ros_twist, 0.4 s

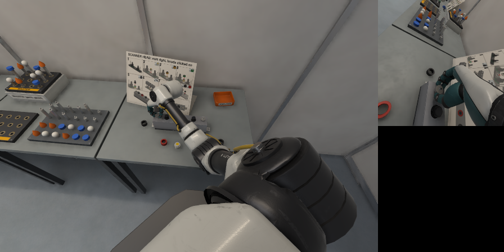R 570 -287 914, 0 -1 -100, 92 39 -1, 17, tips 16 31 124, 24 63 125, 5 62 125, -10 41 56, -22 41 51. Base. Head -41 53. Camera 48 -54 1539, 45 -40 -80, -66 -75 0

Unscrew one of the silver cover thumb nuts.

twist: {linear: {x: 0.000, y: 0.002, z: 0.002}, angular: {x: 0.02, y: 0.00, z: 1.51}}
gripper: {position: 0.002}
thumb: {thumb_x: 0.000, thumb_y: 0.000, thumb_z: 0.000}
index: {index_x: 0.000, index_y: 0.000, index_z: 0.000}
middle: {middle_x: 0.000, middle_y: 0.000, middle_z: 0.000}
ring: {ring_x: 0.001, ring_y: 0.004, ring_z: -0.001}
little: {little_x: -0.001, little_y: 0.003, little_z: -0.003}
cmd_vel: {linear: {x: 0.000, y: 0.000}, angular: {z: 0.000}}
head: {pan: 0.00, tilt: 0.00}
